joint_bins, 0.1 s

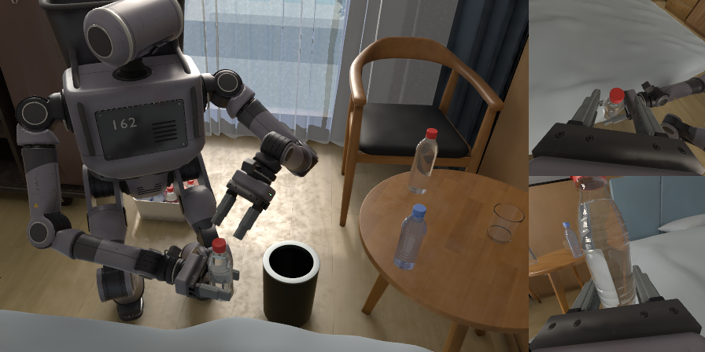R joints 36 9 -62 77 -117 0 -28, 530 115 665, 58 81 -4, 81 -58 0, 54. L joints 48 35 -27 109 -105 79 -12, 503 123 828, 39 -68 -62, -87 -49 0, 58. Torso joints 153. Camera 1227 -74 1533, -75 29 -60, 35 94 2

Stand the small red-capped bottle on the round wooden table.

128 128 128 128 128 128 128 129 127 125 124 125 124 125 127 156 128
